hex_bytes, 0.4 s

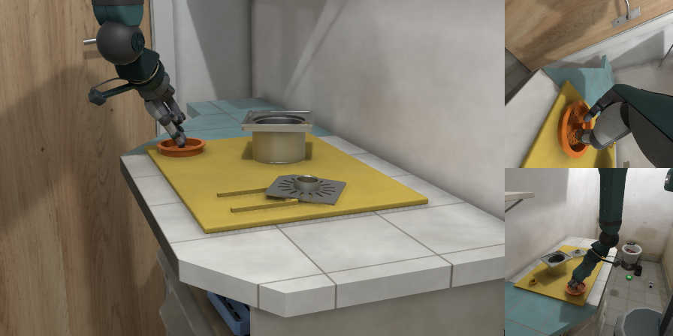R -138 299 1218, 44 90 2, -2 -2 100, 9, tips 15 30 124, 15 64 126, 7 44 74. Base. Camera 1186, 0 28 96, 100 1 0

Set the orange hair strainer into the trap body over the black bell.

80E80182C800800800EB97FF8187FF8097D1801800800800800800800
